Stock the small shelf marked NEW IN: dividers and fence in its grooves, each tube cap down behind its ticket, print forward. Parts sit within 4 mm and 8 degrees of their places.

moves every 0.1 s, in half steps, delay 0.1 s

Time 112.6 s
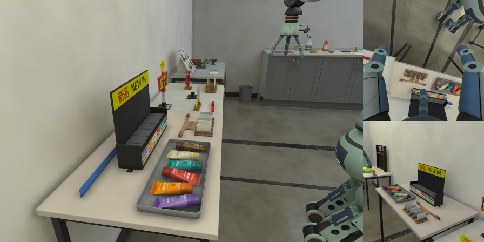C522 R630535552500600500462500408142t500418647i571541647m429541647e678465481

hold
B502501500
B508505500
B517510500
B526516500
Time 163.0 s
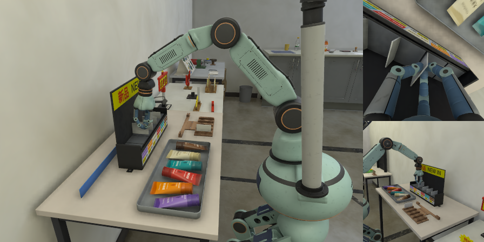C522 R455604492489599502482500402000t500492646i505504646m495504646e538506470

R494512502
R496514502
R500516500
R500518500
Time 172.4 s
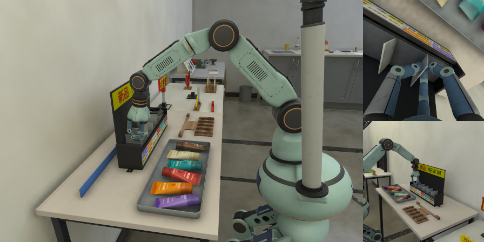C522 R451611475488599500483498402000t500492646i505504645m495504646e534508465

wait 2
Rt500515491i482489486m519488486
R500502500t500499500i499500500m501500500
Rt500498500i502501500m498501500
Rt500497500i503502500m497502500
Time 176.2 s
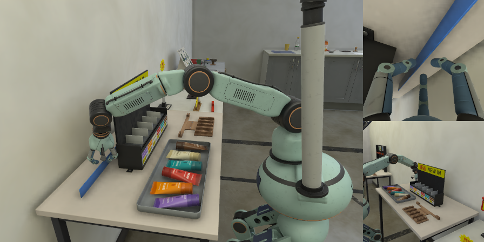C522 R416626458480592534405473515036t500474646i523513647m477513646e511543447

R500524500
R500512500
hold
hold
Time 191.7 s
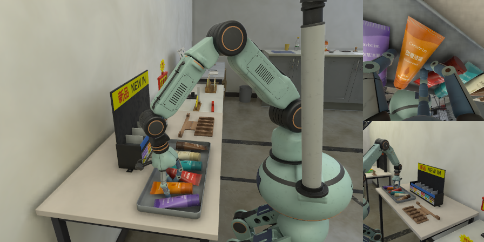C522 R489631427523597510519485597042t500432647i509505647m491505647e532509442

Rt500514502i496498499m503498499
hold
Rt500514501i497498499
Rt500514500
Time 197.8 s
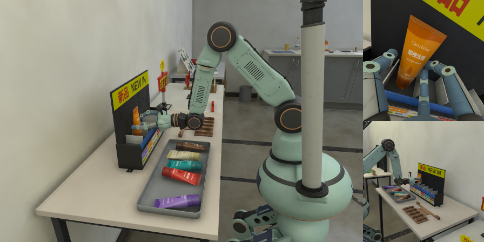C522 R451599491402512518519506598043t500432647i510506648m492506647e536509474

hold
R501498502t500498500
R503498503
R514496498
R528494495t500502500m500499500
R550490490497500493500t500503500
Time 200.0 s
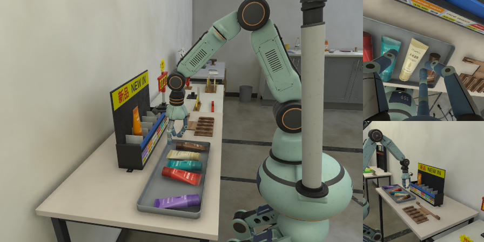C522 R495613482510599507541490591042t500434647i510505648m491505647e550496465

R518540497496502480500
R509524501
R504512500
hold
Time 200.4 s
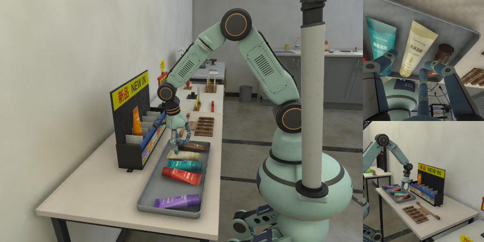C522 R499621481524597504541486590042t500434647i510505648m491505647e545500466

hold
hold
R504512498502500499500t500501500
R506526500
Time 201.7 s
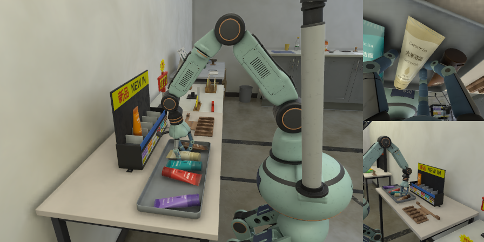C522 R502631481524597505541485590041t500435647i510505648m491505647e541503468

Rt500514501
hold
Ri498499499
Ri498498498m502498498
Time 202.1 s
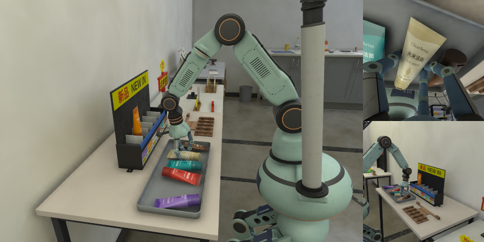C522 R502631481524597505541486590033t500443647i507505647m493504647e541503468

Ri497496497m503497497
Ri496495497m503496497
Ri494494496m505495497
Ri494493496m505494496
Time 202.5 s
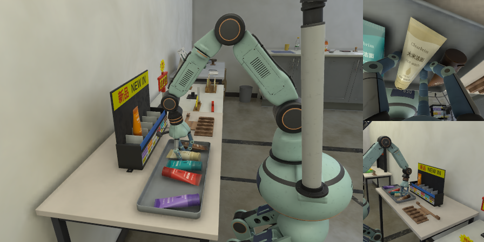C522 R502631481524597505541486590032t500443647i507504646m493504646e541503468

Rm505495497
hold
hold
R500486500
R500466500503500501500
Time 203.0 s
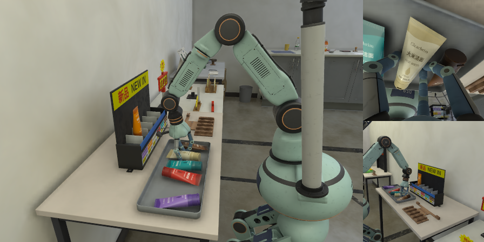C522 R502631481524597505541486590032t500442648i507503646m494503646e541503467

R498442501503500507500
R495424504503498518500
R489414515506496536500
R480416526512494554500
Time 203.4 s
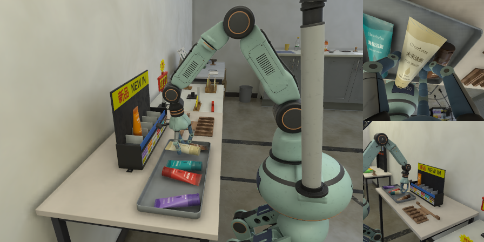C522 R500617482513599508541488590032t500442648i506503646m493503646e556493464

R474432530515492563500
R469448535517488567500
R467460535517488567500
R471468534515488563500
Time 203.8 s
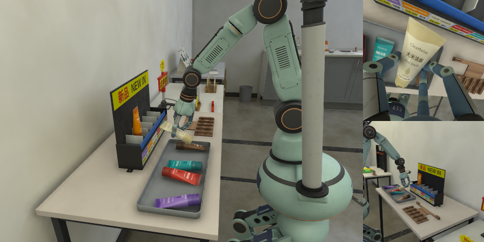C522 R493603490466592518539497592032t500442648i506503646m493503646e575485460

R472472531515488561500
R469472535515488563500
R467472535515490561500
R462474538514490559500
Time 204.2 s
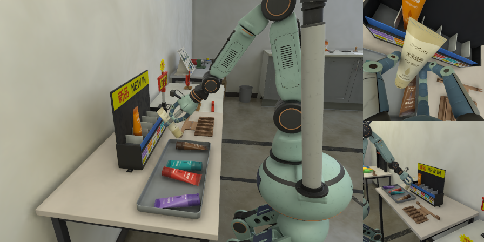C522 R485596497427564522531503595032t500442648i506503646m493503646e574485462

R450474540512490560500
R435476542512488560500
R421486539510488550500
R416498533507490538500
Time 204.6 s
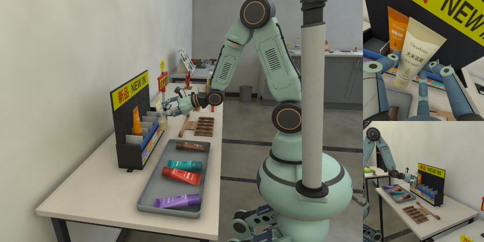C522 R472590505405526519521505598032t500442648i506503646m493503646e556495476

R432502520506492524500
R454504510503496512500
R474504504
hold
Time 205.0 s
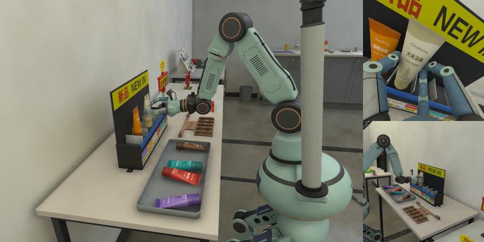C522 R459590509402511515515505599032t500442648i506503646m493503646e547503481

R496500500
hold
hold
hold
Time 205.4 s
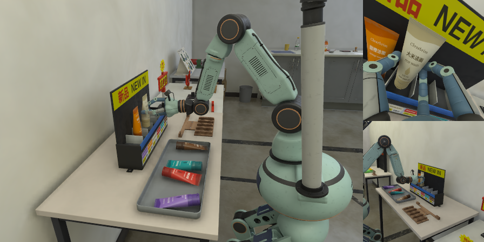C522 R458590509402511515516505599032t500442648i506503646m493503646e547503481

R493510503499498498500t500506500i499500500m501500500
R485520506497496499500
R480528508497496497500t500505500
R482530508497496497500i499498499
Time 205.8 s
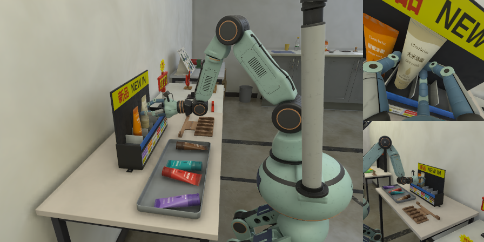C522 R456593510402512513514506599033t500443647i506505647m493505647e544506483

R489528505
R496524502m502498498
R500516500
R500508500
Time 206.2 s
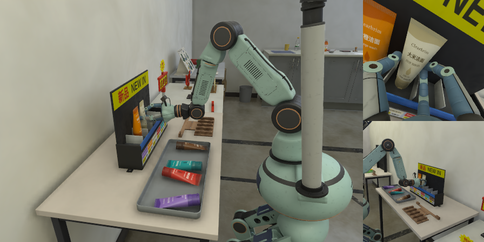C522 R454599511402513511512507599033t500443647i507505647m493505646e541510486

hold
hold
Rt500494499i499500500m498501500
hold
R501504502t500494499i499500500
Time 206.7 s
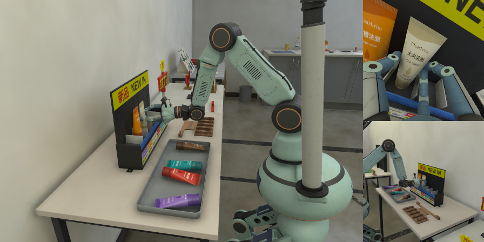C522 R454599511402513511512507599036t500440647i507505647m492505646e540510486

Rt500496500i501500500
R500500500t500498500
Rm500500501
Rt500499501
hold
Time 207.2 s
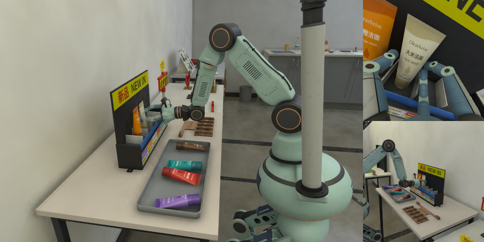C522 R454599511402513512513507599041t500434647i508505647m491505647e540510486

Rt500499500
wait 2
R501498502
R505498502
R517496499
R534492494
R559490486498500496500
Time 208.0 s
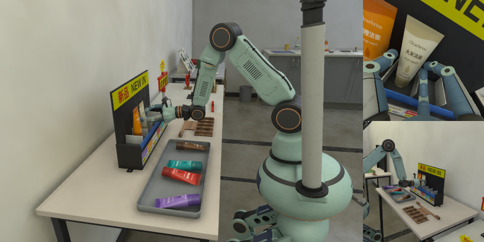C522 R456599511402513512513507599041t500434647i508505647m491505647e542509486

R575490473498500490500
R572502448494500474500
R561516427492500460500
R547520426494502448500
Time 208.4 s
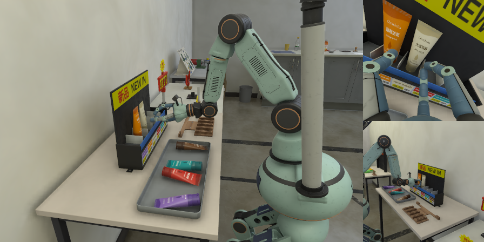C522 R471599503404527511514508599041t500434647i508505647m491505647e553498478

R536520435494504444500
R530516446494506444500
R526514452495506441500
R523512456495508441500
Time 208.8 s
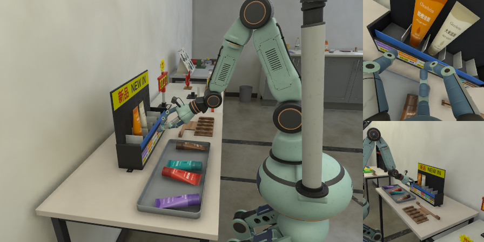C522 R480604489423563513520506598041t500434647i508505647m491505647e567488464

R521512457492510440500
R522514454491510437500
R523518451492510434500
R528522443491512428500
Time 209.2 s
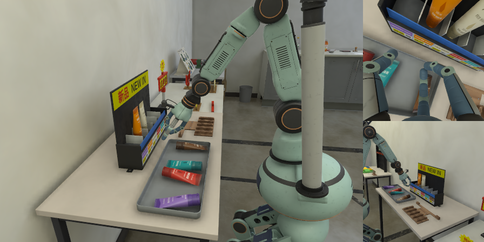C522 R486607480459590513528499596041t500434647i508505647m491505647e568487461

R532526437491510426500
R537538433493504431500
R538552434494500440500
R528552458496498460500
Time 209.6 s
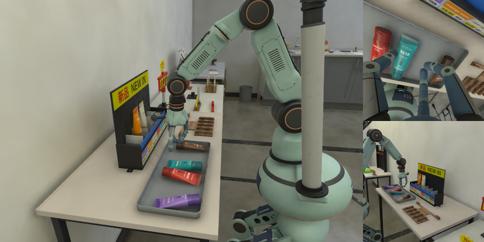C522 R494612467504599509531490595041t500434647i508505647m491505647e555492459

R515542483499498481500
R507524497
R504512498
hold
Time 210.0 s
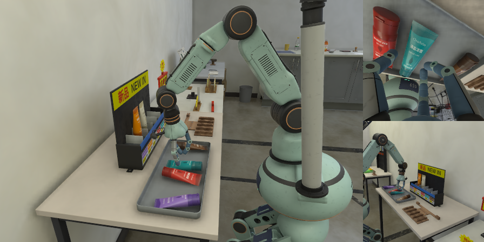C522 R498621461523597508528485595041t500434647i508505647m491505647e545499458

hold
hold
R503512501t500501500
R507524501
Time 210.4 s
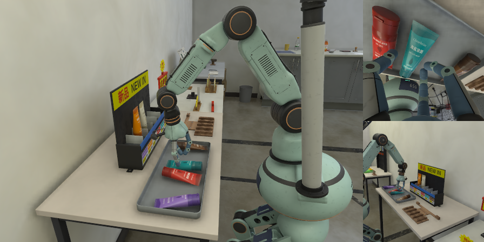C522 R499622461523597508528485595041t500434647i508505647m491505647e544499458

R508532503t500501500
R508534503
R508530503
R507524501
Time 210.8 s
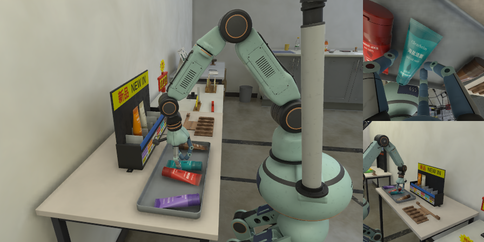C522 R500629462523597508528485595040t500435647i508505647m491505647e541502459

R504514500
hold
hold
Rt500514501i497498499m503498499
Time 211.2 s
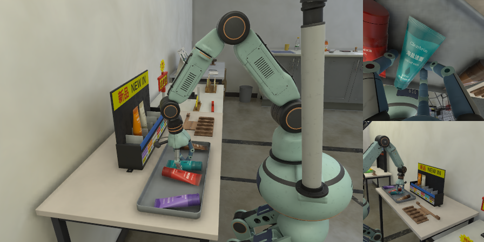C522 R501631462523597508528486595040t500435647i508505647m491505647e540502459

hold
Rm503498499
Ri497498497m503498498
Ri497496497m505496497
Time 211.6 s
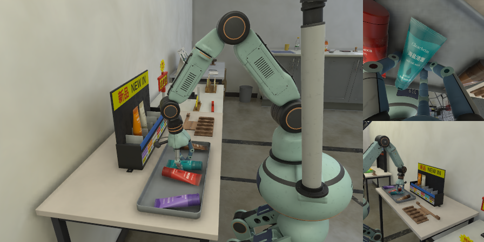C522 R501631462523597508528486595033t500443647i507505647m493505647e540502459

Ri497495497m506494496
Ri495493496m506493496
Rm505493496
Rm505493496
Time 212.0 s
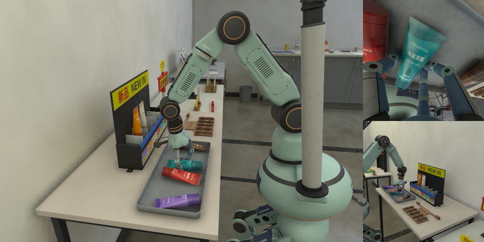C522 R501631462523597508528486595032t500443647i507504646m494504646e540502459

hold
hold
R500486500
R498466501
R499442503500500506500
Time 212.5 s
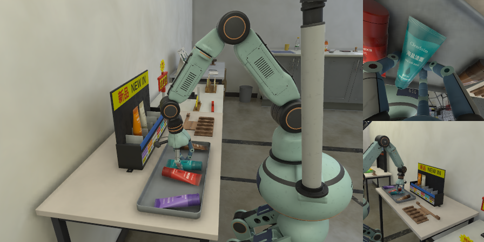C522 R501629462523597508528486595032t500442647i507503646m494503646e542501459

R499424509502502514500
R497420529503504523500
R490426550504506531500
R488442570507508538500
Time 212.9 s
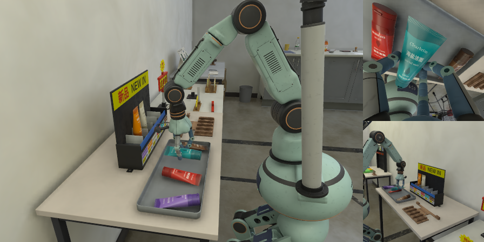C522 R500613467509599509531488594032t500442647i507503646m494503646e559491460

R485458584511508543500
R485468593514506548500
R484472596514502555500
R484474591516496558500
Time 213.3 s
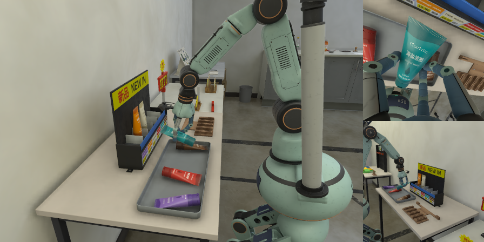C522 R495604485476596517539493592032t500442647i507503646m494502646e573485460

R485476589518494558500
R486478586516494558500
R485478589514492559500
R485476593511492558500
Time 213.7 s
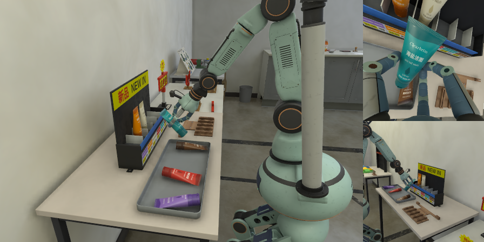C522 R490599504437574525537500593032t500442647i507503646m494502646e575485463

R483476598510492556500
R480476604510492554500
R479476604508494551500
R469480597510492544500
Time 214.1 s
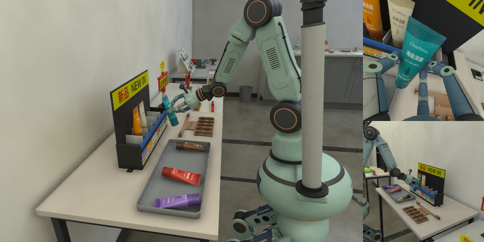C522 R485593526412541524530507595032t500442647i507503646m494502646e564493480

R453486589512490538500
R433494569510488530500
R426502546509488522500
R437504526508492514500
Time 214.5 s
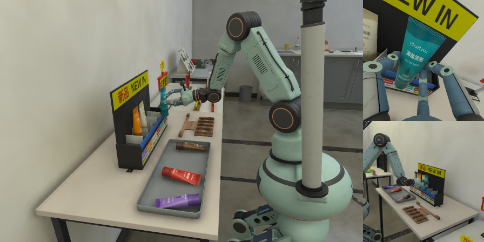C522 R475589542404518520521507597032t500442647i507503646m494502646e557503494

R455504512505496507500
R475502502501498502500
R488502498
R496500500
